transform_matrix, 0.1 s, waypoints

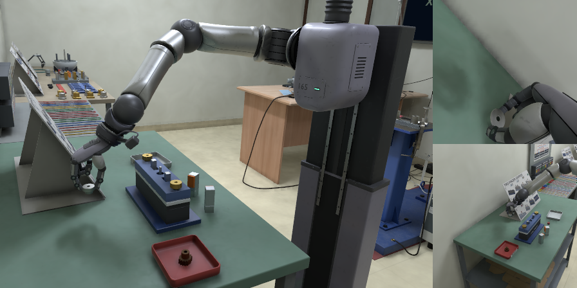R 639 -207 78, 0 0 -100, 95 -32 0, 13, tips 13 21 104, 12 55 105, 6 37 55, -8 34 50. Base. Camera 886 547 436, -61 -73 -31, -78 63 5
matrix: 0.322 0.947 0.003 0.639 0.947 -0.321 -0.004 -0.207 -0.003 0.004 -1.000 0.078; gripper: 0.013; thumb: 0.013 0.021 0.104; index: 0.012 0.055 0.105; middle: 0.006 0.037 0.055; ring: -0.008 0.034 0.050
base: 0.000 0.000 0.000

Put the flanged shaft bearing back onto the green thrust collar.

matrix: 0.262 0.965 0.003 0.583 0.965 -0.262 -0.003 -0.189 -0.002 0.003 -1.000 0.118; gripper: 0.000; thumb: 0.014 0.036 0.100; index: 0.015 0.040 0.101; middle: 0.006 0.037 0.054; ring: -0.008 0.034 0.049
